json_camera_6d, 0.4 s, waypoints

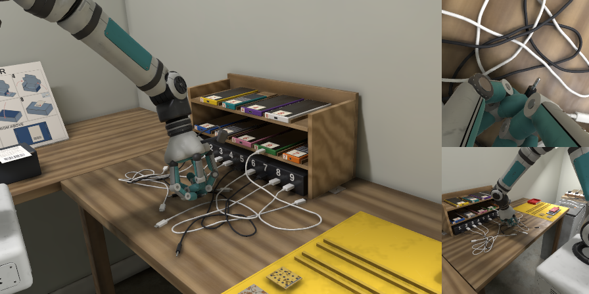R -45 112 975, 29 96 3, -94 30 -15, 6, tips 0 -1 133, -21 7 90, 10 16 132, 13 4 115, 10 -7 115. Base. Camera 459, -7 -94 -34
{"arm": {"position": [-0.045, 0.112, 0.975], "rotation": [0.149, -0.010, -0.989, -0.944, 0.295, -0.145], "gripper": 0.006, "thumb": [0.000, -0.001, 0.133], "index": [-0.021, 0.007, 0.090], "middle": [0.010, 0.016, 0.132], "ring": [0.013, 0.004, 0.115], "little": [0.010, -0.007, 0.115]}, "base": [0.000, 0.000, 0.000]}

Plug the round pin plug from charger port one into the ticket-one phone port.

{"arm": {"position": [-0.037, 0.120, 0.957], "rotation": [0.059, 0.002, -0.998, -0.962, 0.267, -0.056], "gripper": 0.007, "thumb": [0.000, 0.006, 0.126], "index": [-0.020, 0.007, 0.093], "middle": [0.009, 0.012, 0.130], "ring": [0.012, -0.003, 0.110], "little": [0.012, -0.002, 0.109]}, "base": [0.000, 0.000, 0.000]}
